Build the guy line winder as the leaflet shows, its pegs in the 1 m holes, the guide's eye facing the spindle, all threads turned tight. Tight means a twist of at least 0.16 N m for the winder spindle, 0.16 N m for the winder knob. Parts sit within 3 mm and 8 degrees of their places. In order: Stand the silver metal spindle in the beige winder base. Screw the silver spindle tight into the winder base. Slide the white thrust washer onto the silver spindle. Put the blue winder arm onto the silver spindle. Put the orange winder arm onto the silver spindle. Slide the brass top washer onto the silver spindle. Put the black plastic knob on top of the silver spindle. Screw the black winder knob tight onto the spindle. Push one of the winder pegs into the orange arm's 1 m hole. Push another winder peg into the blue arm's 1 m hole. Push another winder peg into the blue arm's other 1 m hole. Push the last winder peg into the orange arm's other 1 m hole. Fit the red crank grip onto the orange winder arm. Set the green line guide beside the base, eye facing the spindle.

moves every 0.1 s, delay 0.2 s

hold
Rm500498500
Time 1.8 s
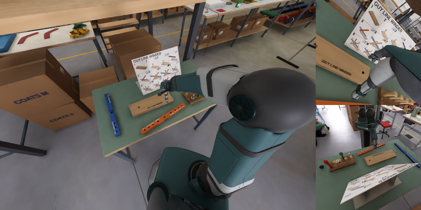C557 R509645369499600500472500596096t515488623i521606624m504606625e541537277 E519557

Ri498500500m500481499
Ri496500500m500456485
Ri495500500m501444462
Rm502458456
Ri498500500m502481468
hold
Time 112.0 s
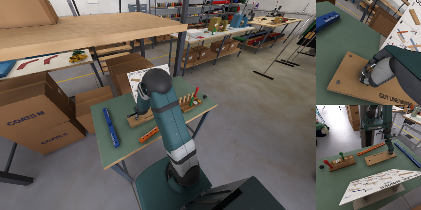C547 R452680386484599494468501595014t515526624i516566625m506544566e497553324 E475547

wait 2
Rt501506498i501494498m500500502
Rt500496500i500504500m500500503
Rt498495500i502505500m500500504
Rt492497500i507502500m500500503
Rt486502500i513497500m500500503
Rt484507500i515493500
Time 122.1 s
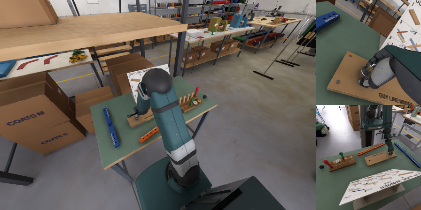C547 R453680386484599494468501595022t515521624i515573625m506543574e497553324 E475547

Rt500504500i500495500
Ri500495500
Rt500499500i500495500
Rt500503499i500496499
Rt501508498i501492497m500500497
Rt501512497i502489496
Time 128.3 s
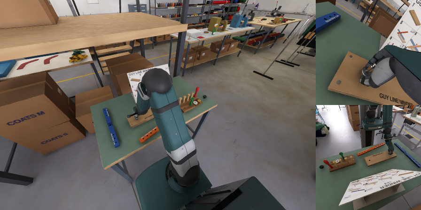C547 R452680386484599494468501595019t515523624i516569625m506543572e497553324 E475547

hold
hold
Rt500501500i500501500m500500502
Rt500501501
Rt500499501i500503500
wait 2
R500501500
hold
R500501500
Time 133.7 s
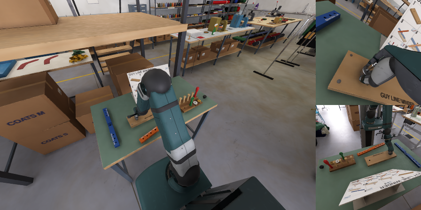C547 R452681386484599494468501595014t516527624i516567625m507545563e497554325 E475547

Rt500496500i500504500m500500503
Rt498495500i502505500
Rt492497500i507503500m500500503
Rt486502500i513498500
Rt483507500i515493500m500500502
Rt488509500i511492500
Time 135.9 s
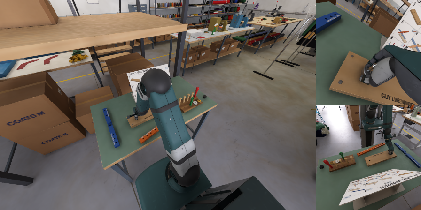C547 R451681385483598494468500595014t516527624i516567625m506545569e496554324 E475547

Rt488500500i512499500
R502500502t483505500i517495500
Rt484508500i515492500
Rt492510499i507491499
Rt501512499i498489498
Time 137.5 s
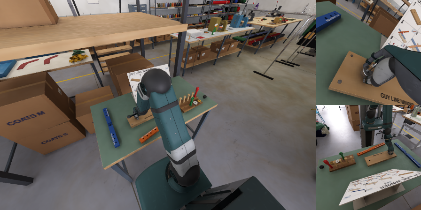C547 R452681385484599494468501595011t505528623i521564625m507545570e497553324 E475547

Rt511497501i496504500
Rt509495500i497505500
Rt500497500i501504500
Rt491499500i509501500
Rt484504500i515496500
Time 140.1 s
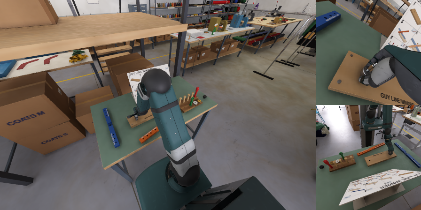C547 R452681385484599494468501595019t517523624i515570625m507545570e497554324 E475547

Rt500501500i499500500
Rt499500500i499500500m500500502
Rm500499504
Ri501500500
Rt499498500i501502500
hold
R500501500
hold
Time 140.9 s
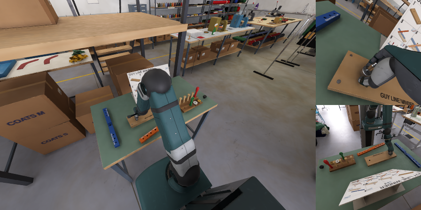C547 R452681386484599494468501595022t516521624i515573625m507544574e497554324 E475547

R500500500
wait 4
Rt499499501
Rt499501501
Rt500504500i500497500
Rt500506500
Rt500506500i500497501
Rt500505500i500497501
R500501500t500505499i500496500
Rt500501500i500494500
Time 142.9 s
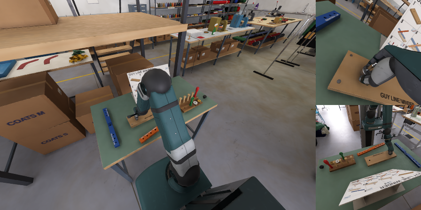C547 R452681386484599494468501595013t515527624i515567625m507544571e497554324 E475547

R500501500m500500497
Rt501512497m500500497
hold
Rm500500497
hold
Rm500500497
hold
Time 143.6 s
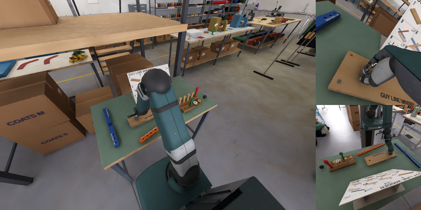C547 R452681385484599494468501595013t515527624i515567625m507544566e497554324 E475547

hold
R500500500t501509498i502491498m500500501
Rt500498500i500502500m500500503
Rt499495500i500505500m500500504
Rt494496500i505504500
Rt488500500i512500500m500500503
Rt484505500i516494500
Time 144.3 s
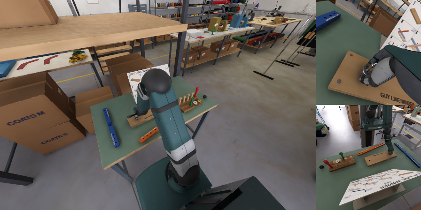C547 R452681385484599494468501595017t515524624i515570625m507544567e497553324 E475547

Rt485508500i513492500m500500502
Rt493509499i505491499
Rt502512499i497489498m500500501
Rt508515498i493487497m500500501
Rt510511499i493491497
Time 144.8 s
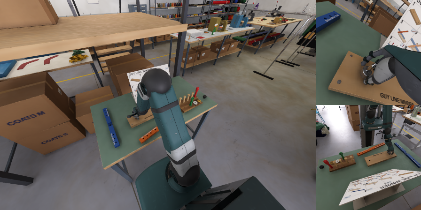C547 R452680386484599494468501595008t500529625i532562625m507544570e497553324 E475547

Rt510510499
Rt511509499i494492497m500500501
Rt512509498i494493497
Rt513509498i493493497
Rt515510497i493492496
Rt516510497i493492496
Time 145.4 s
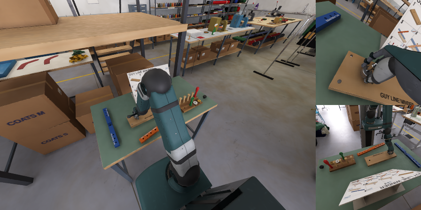C547 R452680385484599494468501595006t501531624i527561625m507544571e497553324 E475547

Rt515511497i493491497
Rt514512497
Rt507499500i495502500
Rt505496500i497504500
Rt504495500i498505500
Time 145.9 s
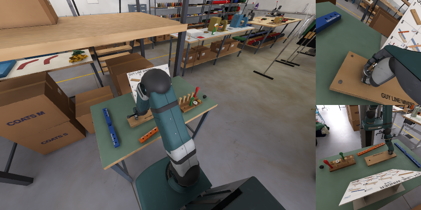C547 R451681385483598494468500595012t511528624i517566625m507544571e496553324 E475547

Rt498496500i502503500
Rt491499500i509500500
R502500502t485504500i515496500
Rt484508500i515493500
Rt490509500i508492500
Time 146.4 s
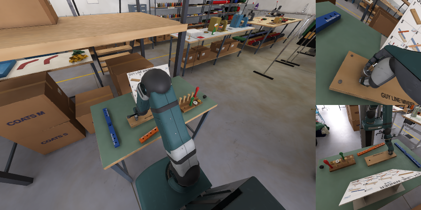C547 R452681385484598494468501595019t510523624i521570625m507544571e497553324 E475547

Rt499511499i500490498
Rt507514498i494487497
Rt509515498i493487496
Rt510510499i494492498
Rt510509499
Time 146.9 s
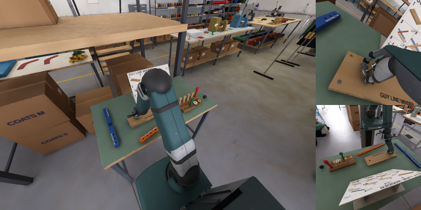C547 R452680386484599494468501595004t501532625i530559625m507544572e497553324 E475547

Rt512509498i494493497
Rt513509498i494493497
Rt515510497i493493496
Rt515510497i492492496
Rt516511497
Rt515512497i494491497
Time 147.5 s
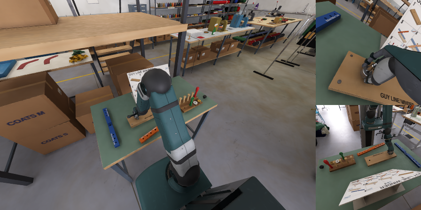C547 R452680385484599494468501595008t503530624i524562625m507544571e497553324 E475547

hold
Rt510497500i496504500
Rt507495500i497506500
Rt502496500i500506500
Rt494498500i506502500
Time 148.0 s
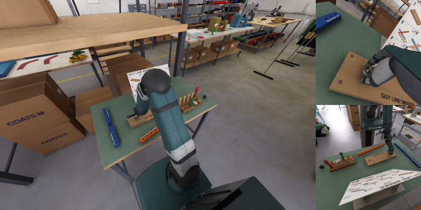C547 R452681385484598494468501595014t514526624i516567625m507544571e496553324 E475547

R502500501t487502500i513498500
Rt484507500i515493500
Rt488509500i511492500
Rt495510500i503491499
Rt504512499i496488498
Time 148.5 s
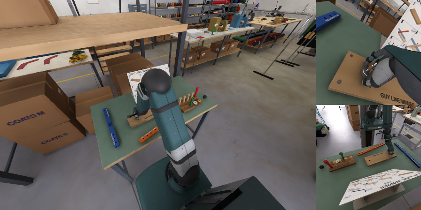C547 R452680385484598494468501595014t502526625i530567625m507544572e497553324 E475547

Rt509514498i493487496
Rt511510499i494491497
hold
Rt511509499i494492497
Rt512509498i493493497
Rt514509497i493493496
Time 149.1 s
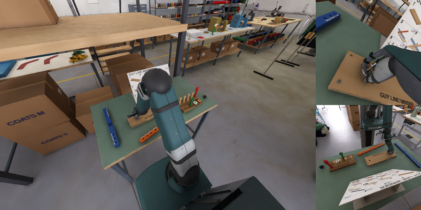C547 R452680386484599494468501595005t501532625i529560625m507544572e497553324 E475547

Rt515509497i493492496
Rt516510497i493491496
Rt517510498
Rt515512497i495490497
Rt510498501i495502501
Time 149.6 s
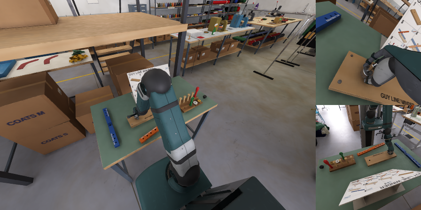C547 R452680385484599494468501595010t505529623i520564625m507544571e497553324 E475547

Rt510495501i497505501
Rt506495500i499505500
Rt498497500i504503499
Rt489501500i510500500
Rt484505500i515495500
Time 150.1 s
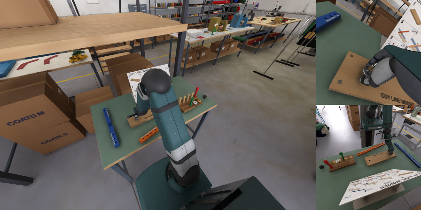C547 R452681385484598494468501595018t515523624i516570625m507544571e497553324 E475547

Rt485508500i514493500
Rt492509499i507492499
Rt501512499i498490498
Rt508514498i493487497
Rt511511500
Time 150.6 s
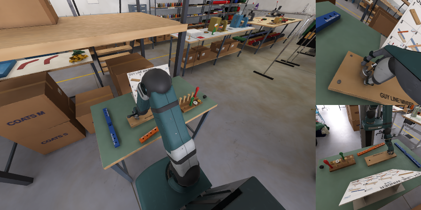C547 R452680386484599494468501595009t499529625i532563625m507544572e497553324 E475547

Ri495491498
Rt511508499i494492497
Rt512509498i493492497
Rt513509497i493492496
Rt515509497i493492496
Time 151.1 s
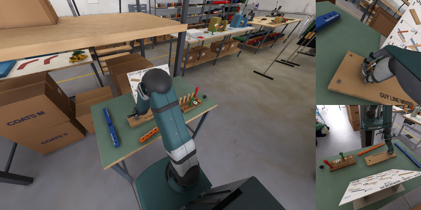C547 R452680386484599494468501595005t501532624i527561625m507544572e497553324 E475547

Rt516509497i493492496
Rt517510498i493491497
Rt517511498i494490497
R502500501t511512498i497489497
Rt510507499i498493498
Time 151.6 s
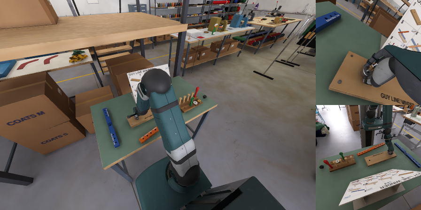C547 R452681385484599494468501595011t505529624i518565625m507544571e497553324 E475547

Rt510498500i498502499
Rt510494501i498506500
hold
hold
hold
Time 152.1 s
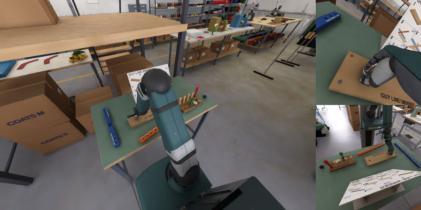C547 R452681385484598494468501595018t515524624i515570625m507544572e497553324 E475547

hold
hold
Rm500500502
Rm499500502
Rt500499500m499500502
Rt500498500i500502500
Rm500500501
R500501500
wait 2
R500501500
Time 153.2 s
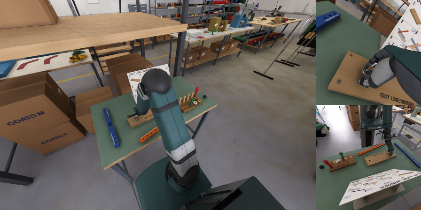C547 R452681386484599494468501595023t515521624i515574625m506543574e497554324 E475547

hold
R500500500
Rt500499500
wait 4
Rt500504500i500497500
Rt500505500i500495500
R500501500
R500502500t500505500i500495500
Ri500495500
Rt500505500i500495500
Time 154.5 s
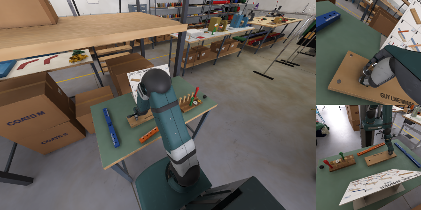C547 R452681386484599494468501595017t515524625i515569625m506543574e497554325 E475547

Rt500505500i500500499
Rt500503499i500497499
R500502500t500508498i501492498m500500498
Rt501512497i502488498m500500497
R500501500t501512497i502488497m500500497
Rt501512497m500500497
Ri501488497m500500497
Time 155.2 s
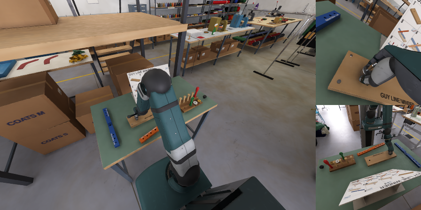C547 R452681386484599494468501595013t515527624i516566625m506544572e497554324 E475547

Rm500500497
R500502500m500500497
hold
Rm500500497
hold
Rm500500497
hold
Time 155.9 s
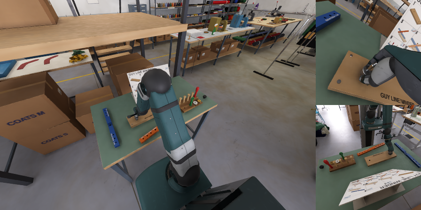C547 R452681386484599494468501595013t515527624i515566625m506544566e497554325 E475547

R500500500t501513497i502488497m500500501
Rt500502499i500498499m500500503
Rt500495500i500505500m500500504
Rt497496500i503504500m500500503
Rt490498500i509501500m500500503
Rt485503500i515496500
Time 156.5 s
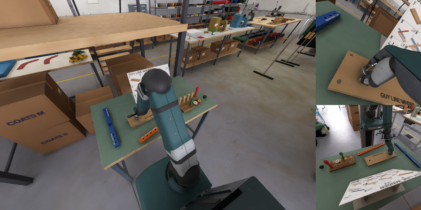C547 R452681385484599494468501595018t515524624i516570625m506544568e497554324 E475547

Rt484507500i515493500m500500502
Rt490509500i508492500
Rt499511500i500490499m500500501
Rt506514498i494487497m500500501
Rt509515498i493487496
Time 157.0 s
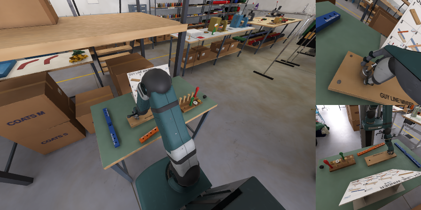C547 R452680386484599494468501595008t500529625i532561625m506543570e497553324 E475547

Rt510510499i494492497m500500501
Rt510509499i494492497
Rt511509498i493493497m500500501
Rt512509498i493493497
Rt514509497i492493496
Rt516510497i493492496
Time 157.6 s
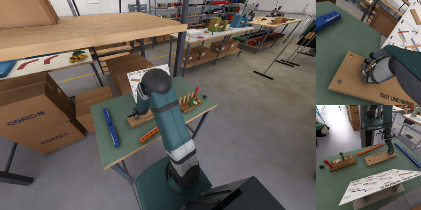C547 R452680385484599494468501595006t501531624i526561625m506543572e497553324 E475547

Ri493491496
Rt515512497
Ri496490497
Rt506498500i496503500
Rt504495500i497506500
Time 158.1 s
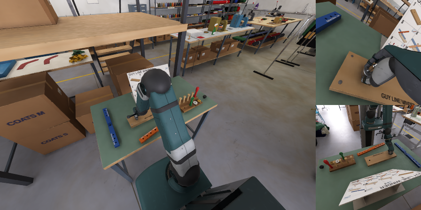C547 R451681385483598494468501595012t511527624i518565625m506544571e496553324 E475547

Rt501495500i500505500m500500501
R503500502t493497500i506502500
Rt487502500i513498500
Rt484507500i515493500
Rt488509500i511492500
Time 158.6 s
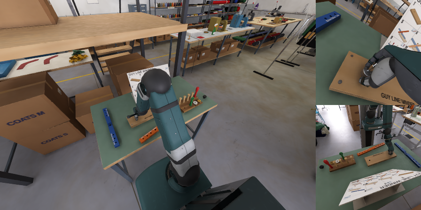C547 R452681385484598494468501595019t509523624i522570625m506544572e497553324 E475547

Rt495510499i503491499
Rt504513499i496489498
Rt509515498i493487497
Rt511510500i494491498
Rt511509499
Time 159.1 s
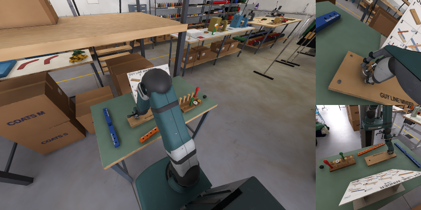C547 R452680386484599494468501595004t501532625i529559625m506544572e497553324 E475547

Ri494492497
Rt512509498i494493496
Rt514509497i493493496
Rt516510497i493493496
Ri493492496
Rt517511498i494490497
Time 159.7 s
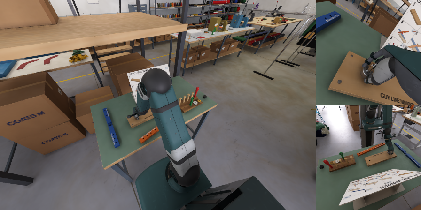C547 R452681385484599494468501595008t502530623i524562625m506544572e497553324 E475547

Ri495490497
Rt510498500i495503500
Rt509495500i497505500
Rt506495500i498505500
Rt498497500i504503500
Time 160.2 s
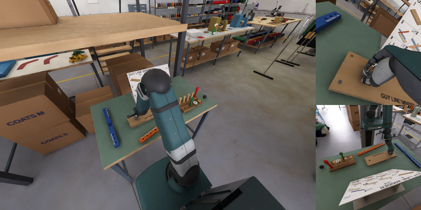C547 R452681385484598494468501595015t513525624i516568625m506544572e497553324 E475547

Rt489501500i510499500
Rt484505500i515495500
R501499501t485508500i514492500
Rt493509500i507492500
Rt502512499i499490498
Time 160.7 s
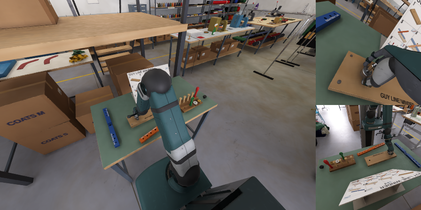C547 R452680386484599494468501595014t501526625i530566625m506544572e497553324 E475547

Rt509514499i493487497
Rt512510499i493490497
hold
Rt511508499i494492497
Rt512509499i494492497
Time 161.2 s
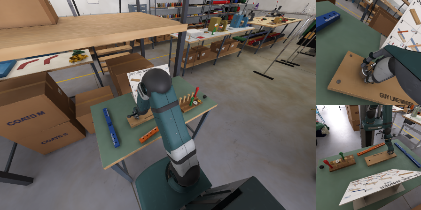C547 R452680386484599494468501595004t501532624i529559625m506544572e497553324 E475547

Rt514509498i493492496
Rt515509497i493492496
Rt517509497i493492496
Ri493491497
Rt517511498
Rt511499501i494503500
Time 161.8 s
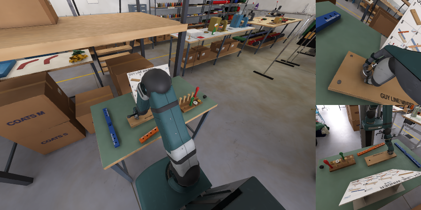C547 R452680385484599494468501595009t502529623i522563625m506544572e497553324 E475547

Rt509497501i496504500
Rt508495501i498506500
Rt501497500i502504500
Rt493499500i508501500
Rt486503500i514496500
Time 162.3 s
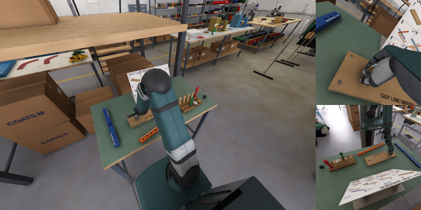C547 R452680385484599494468501595018t515524625i515569626m506544572e497553324 E475547

Rt484507500i515493500
Rt489509499i510492499
Rt497511499i501491499
Rt506513499i495488498
Rt510514499i492487497
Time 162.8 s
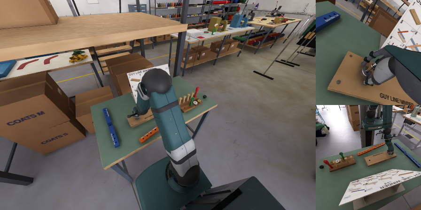C547 R452680386484599494468501595010t499529625i533563625m506544572e497553324 E475547

Rt511509499i494491497
Rt511508499
Rt512508498i494492496
R500501500t513509498i493492496
Rt515509498i493492496
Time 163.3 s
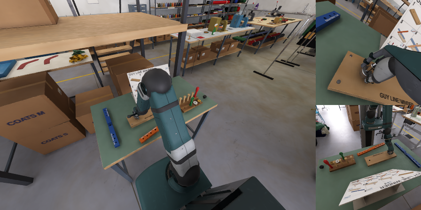C547 R452680386484599494468501595005t500532624i529559625m506544572e497553324 E475547

Rt516509498i493492497
Rt517509498i493491497
Rt518510498i494491497
hold
Rt514509499i498491497
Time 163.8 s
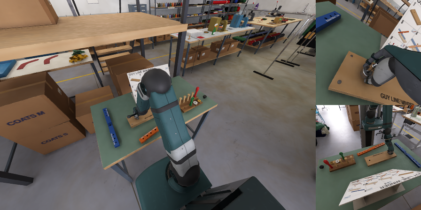C547 R452681385484599494468500595009t502530623i520564625m506544572e497553324 E475547

Rt513501500i498499499
Rt509495501i498505500
Ri498505500
Rt503496500
hold
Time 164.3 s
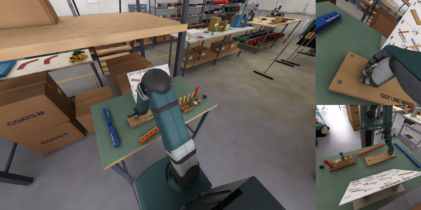C547 R452681385484599494468501595016t514525624i516568625m506544572e497553324 E475547

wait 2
Rm500500501
Rt500501500i500501500m500500502
hold
Rt500498500i500503500
Rt500498500i500502500
R500501500
hold
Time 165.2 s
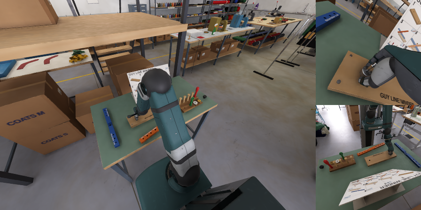C547 R452681386484599494468501595022t515521624i515573625m506544574e497553324 E475547

hold
R500501500
hold
hold
R500500500
Ri500501500
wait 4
Rt500505500i500495500
hold
Ri500495500
Rt500504500i500495500
